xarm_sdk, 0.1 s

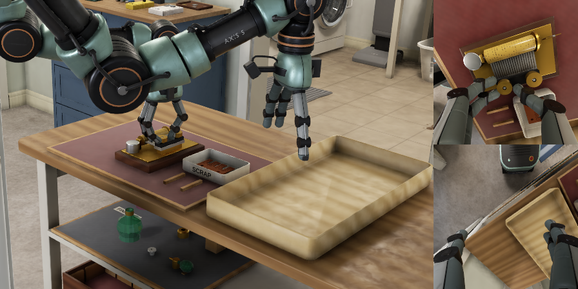R 564 -184 257, 0 1 -100, 0 100 1, 126, tips 0 -75 146, 12 74 147, -12 74 147. L 448 299 78, 0 0 -100, 97 22 0, 24, tips 0 21 145, 12 -23 148, -12 -17 145. Base. Camera 124 -1253 693, 26 89 -37, 96 -27 4
right.set_servo_cartesian([563.6, -183.6, 256.8, 179.7, -0.2, 179.7])
right.set_gripper_position(850)
right.move_thumb(0.0, -74.9, 145.6)
right.move_index(11.5, 73.7, 146.7)
right.move_middle(-11.5, 73.7, 146.7)
left.set_servo_cartesian([448.4, 299.3, 78.1, 180.0, -0.2, 102.9])
left.set_gripper_position(164)
left.move_thumb(0.0, 21.2, 144.9)
left.move_index(11.5, -23.5, 147.5)
left.move_middle(-11.5, -16.9, 145.3)
base.move(0.0, 0.0, 0.0)

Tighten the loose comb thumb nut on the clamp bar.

right.set_servo_cartesian([563.5, -183.6, 256.9, 179.7, -0.2, 179.7])
left.set_servo_cartesian([448.5, 299.6, 78.2, 180.0, -0.3, 102.8])
left.set_gripper_position(162)
left.move_thumb(0.0, 21.0, 144.8)
left.move_index(11.5, -23.1, 147.4)
left.move_middle(-11.5, -16.4, 144.8)
base.move(-0.1, -0.2, 0.0)
